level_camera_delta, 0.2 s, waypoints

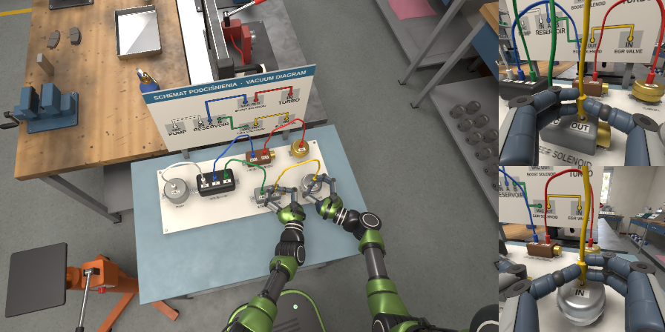R 229 981 392, -38 7 92, 91 -13 38, 4, tips 0 -9 126, 12 12 131, -12 11 131. L 90 986 362, -46 6 89, 88 12 45, 4, tips 0 10 126, 12 -11 131, -12 -11 131. Base. Camera 1075, 0 91 41, 100 0 0

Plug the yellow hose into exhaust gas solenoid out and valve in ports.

R499506502500500500496t500514491i500485491m500486491 L500506502500500500496t500486491i500514491m500514492 B500500500
